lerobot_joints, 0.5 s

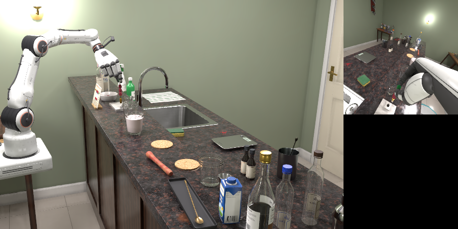R joints -33 18 77 -81 115 92, 637 160 190, 34 -5 -94, 0 -100 5, 0, tips 21 50 176, 23 81 178, 9 63 89, -15 60 80, -31 60 72. Torso joints 569. Base. Camera -121 -1878 647, 45 84 -29, 88 -47 1
{"j1.pos": -32.9, "j2.pos": 17.6, "j3.pos": 76.8, "j4.pos": -81.2, "j5.pos": 114.5, "j6.pos": 91.9, "grip.pos": 0, "thumb_x.pos": 21.3, "thumb_y.pos": 50.4, "thumb_z.pos": 176.3, "index_x.pos": 22.7, "index_y.pos": 80.8, "index_z.pos": 177.5, "middle_x.pos": 9.4, "middle_y.pos": 63.3, "middle_z.pos": 89.1, "ring_x.pos": -14.6, "ring_y.pos": 60.0, "ring_z.pos": 79.6, "little_x.pos": -31.5, "little_y.pos": 59.7, "little_z.pos": 72.5, "t1.pos": 569.3, "forward.pos": 0.0, "left.pos": 0.0, "turn_left.pos": 0.0}

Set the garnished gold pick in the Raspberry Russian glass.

{"j1.pos": -28.8, "j2.pos": 2.9, "j3.pos": 92.8, "j4.pos": -80.0, "j5.pos": 111.7, "j6.pos": 92.6, "grip.pos": 0, "thumb_x.pos": 22.2, "thumb_y.pos": 59.7, "thumb_z.pos": 173.4, "index_x.pos": 24.4, "index_y.pos": 72.9, "index_z.pos": 175.2, "middle_x.pos": 9.4, "middle_y.pos": 63.3, "middle_z.pos": 88.8, "ring_x.pos": -14.9, "ring_y.pos": 60.4, "ring_z.pos": 79.1, "little_x.pos": -31.0, "little_y.pos": 59.7, "little_z.pos": 72.5, "t1.pos": 569.3, "forward.pos": 0.0, "left.pos": 0.0, "turn_left.pos": 0.0}
